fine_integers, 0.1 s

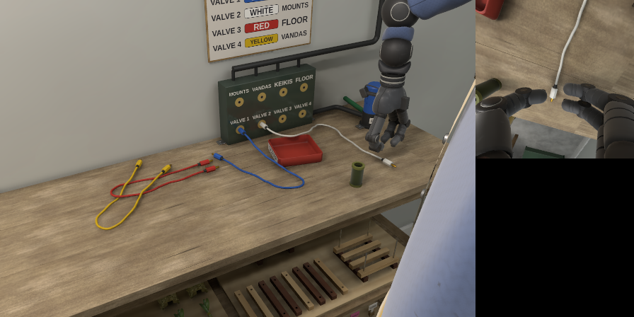R 481 -677 51, -5 2 -100, -11 -99 -1, 25, tips 0 -24 159, 15 23 160, -15 23 160. Camera 99 365 650, 57 -64 -52, -76 -65 -3
48058,-67709,5077,-31230,1773,758,2476,0,-2423,15879,1517,2309,15979,-1517,2298,15996

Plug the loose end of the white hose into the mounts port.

47828,-67788,4314,-31211,1907,769,2475,0,-2414,15880,1517,2386,15971,-1517,2281,15997
